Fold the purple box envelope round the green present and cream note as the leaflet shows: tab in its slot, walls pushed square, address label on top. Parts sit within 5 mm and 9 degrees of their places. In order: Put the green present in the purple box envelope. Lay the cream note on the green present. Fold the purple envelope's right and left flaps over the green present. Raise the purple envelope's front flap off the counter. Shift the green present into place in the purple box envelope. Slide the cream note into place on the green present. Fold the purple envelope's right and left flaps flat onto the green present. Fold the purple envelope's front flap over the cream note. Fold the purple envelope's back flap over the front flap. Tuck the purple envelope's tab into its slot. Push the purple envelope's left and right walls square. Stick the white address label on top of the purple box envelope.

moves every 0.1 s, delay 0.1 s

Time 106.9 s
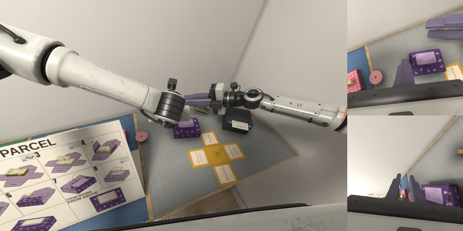C548 R511593359415536538533593485026e618550280 L492601337496582557600500506000e428511294

R502499499 L502499499 B484501446
B481501437
R500500500 L500500500 B479501431
R501500499 B478502429
B479502430
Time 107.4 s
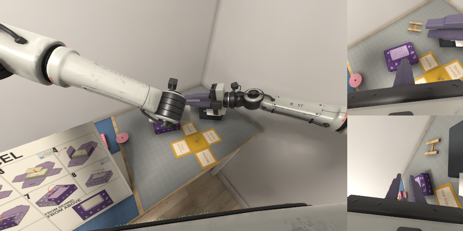C548 R511592359415536539533593485026e618550279 L492601337496582557600500506000e428511295

L500500500 B480501434
B482501441
L500500500 B485501452
R498500500 B490501464
B494500478
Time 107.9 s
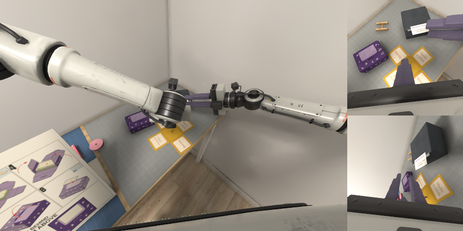C548 R511592359415536539532593485026e618550280 L492601337496582557600500507000e428511295

L498501501 B498500491
R499500501
hold
hold
hold
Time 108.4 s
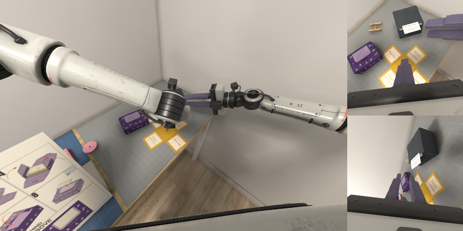C548 R511592359415536539533593485026e618550280 L492601337496582557600500506000e428511295

R500500500
hold
hold
R501502502500500501500 L496500501500502500514
R506514511502500504500 L476498506500512500500
R510528520504500508500 L454497511499522500500
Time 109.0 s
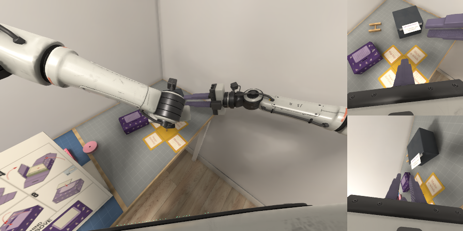C548 R511593360415535539532594485026e617551280 L491601338497582557600500505000e426511294

R507531521504500509500 L444497511499527500500e421495467
R502526516503500507500 L445497510499527500500e429496460
R497517510504500507500 L452498508499524500500e447497462
R492512507504500508500 L458499508499520501500e465494468
R491509505503501508500 L462499508499519501500
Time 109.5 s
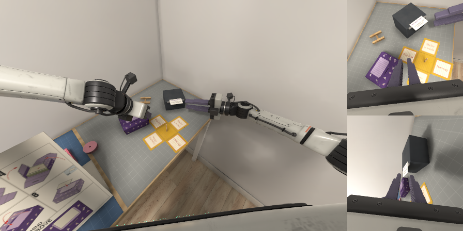C548 R513606369411520540518598492026e609572279 L464600343522583551592500461014e390509277

R491505505502501505500 L464499508500518501500e471514476
R489502505 L464500507501518501500e469529477
R488500505 L464502506500518501500e472537479
R489500505 L462506506499520501500e478541483
R490500505 L458512506499522501500e485541488
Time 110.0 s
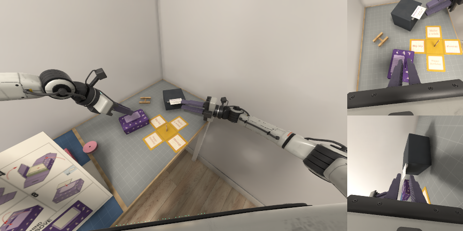C548 R507609371410512541510599495026e602579280 L444599347537583541574500432014e374519264

R493501503500500499474 L466512505500518501500e493527494
R496500501 L484506502501509500500e499510500
Le500502501
hold
L501500500500500501500
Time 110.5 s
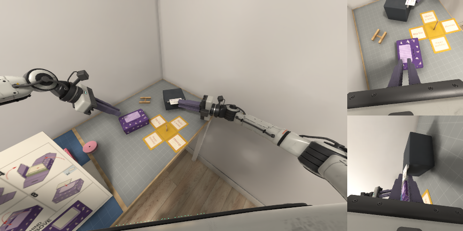C548 R504609373410512541511599495006e600579282 L430603349546584530555500417014e370531261

hold
hold
hold
R501496498
R499489496
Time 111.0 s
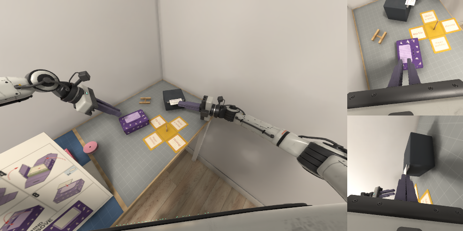C548 R504609373410512541511599495000e600579282 L430604349545584530555500417014e370531261

R491483492501498498500
R480482488502495495500
R466484484504492491500
R455488481505490489500
R449493480506489488500
